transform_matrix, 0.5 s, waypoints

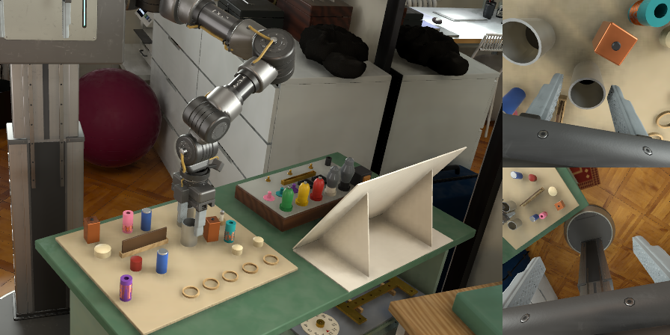R 383 -53 509, 0 0 -100, 0 -100 0, 110. L 451 288 60, 0 1 -100, 94 34 0, 57. Base. Camera 1734 -133 925, -82 36 -46, 34 93 12
right matrix: 1.000 0.000 0.000 0.383 0.000 -1.000 0.000 -0.053 0.000 0.000 -1.000 0.509; gripper: 0.110
left matrix: -0.343 0.939 -0.004 0.451 0.939 0.343 0.006 0.288 0.007 -0.002 -1.000 0.060; gripper: 0.057
base: 0.000 0.000 0.000

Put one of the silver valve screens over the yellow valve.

left matrix: -0.344 0.939 -0.001 0.451 0.939 0.344 0.005 0.288 0.005 0.001 -1.000 0.056; gripper: 0.017
